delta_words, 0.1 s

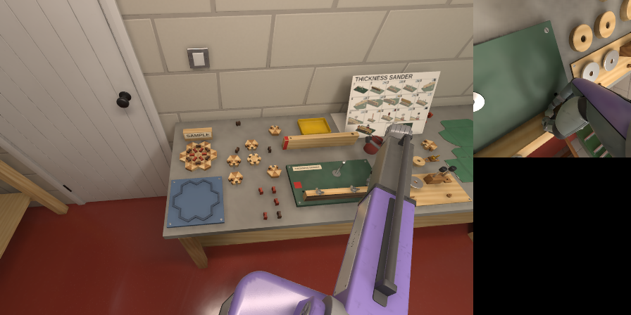R 547 785 452, -55 59 -59, 70 72 6, 5, tips 15 30 122, 16 64 122, 6 36 87, -9 32 78, -18 32 70. Base. Camera 831, 0 80 60, 100 0 0

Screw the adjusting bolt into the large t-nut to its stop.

R right 0 tipaway 0 close 5t501507498i501493499m500499498r500499497l500500499 B500500500
